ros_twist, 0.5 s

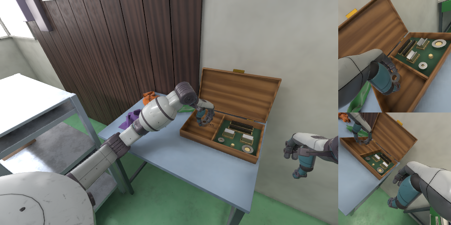R 711 -371 1055, 0 0 -100, 97 26 0, 55, tips 21 20 153, 30 95 154, 5 96 154. L 898 15 950, 0 0 -100, -90 43 0, 35, tips 21 -31 153, 31 -86 155, 6 -85 154. Base. Camera 239 -205 1554, 65 45 -61, 52 -85 -8

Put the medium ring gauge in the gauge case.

right_twist: {linear: {x: 0.000, y: 0.000, z: 0.000}, angular: {x: 0.00, y: 0.00, z: 0.00}}
right_gripper: {position: 0.055}
right_thumb: {thumb_x: 0.000, thumb_y: 0.000, thumb_z: 0.000}
right_index: {index_x: 0.000, index_y: 0.000, index_z: 0.000}
right_middle: {middle_x: 0.000, middle_y: 0.000, middle_z: 0.000}
left_twist: {linear: {x: -0.038, y: -0.189, z: 0.002}, angular: {x: -0.01, y: -0.01, z: -0.56}}
left_gripper: {position: 0.020}
left_thumb: {thumb_x: 0.000, thumb_y: 0.000, thumb_z: 0.000}
left_index: {index_x: 0.000, index_y: 0.000, index_z: 0.000}
left_middle: {middle_x: 0.000, middle_y: 0.000, middle_z: 0.000}
cmd_vel: {linear: {x: 0.000, y: 0.000}, angular: {z: 0.000}}
